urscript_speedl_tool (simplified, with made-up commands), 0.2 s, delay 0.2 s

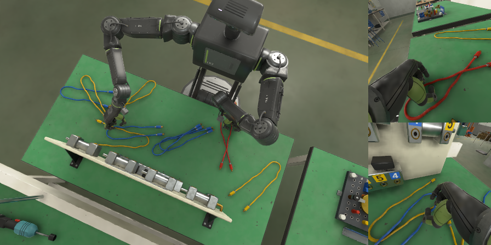R -341 1199 267, 18 90 -39, -91 1 -40, 14, tips 17 27 106, 17 68 107, 6 43 74, -10 41 66, -21 39 59. L 253 1250 262, -9 91 -41, -97 0 23, 14, tips 17 -26 107, 17 -68 108, 6 -43 74, -10 -42 65, -21 -39 60. Base. Camera 2110, 0 97 24, 100 0 0

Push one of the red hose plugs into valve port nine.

right: speedl(in_tool([0.000, 0.000, 0.000, 0.00, 0.00, 0.00]), a=5)
right: rq_move(218)
right: set_thumb([0.000, 0.000, 0.000])
right: set_index([0.000, 0.000, 0.000])
right: set_middle([0.000, 0.000, 0.000])
right: set_ring([0.000, 0.000, 0.000])
right: set_little([0.000, 0.000, 0.000])
left: speedl(in_tool([0.202, 0.030, -0.027, -0.20, -0.06, 0.01]), a=5)
left: rq_move(215)
left: set_thumb([0.000, 0.000, 0.000])
left: set_index([0.000, 0.000, 0.000])
left: set_middle([0.000, 0.000, 0.000])
left: set_ring([0.000, 0.000, 0.000])
left: set_little([0.000, 0.000, 0.000])
set_base([0.000, 0.000, 0.00])
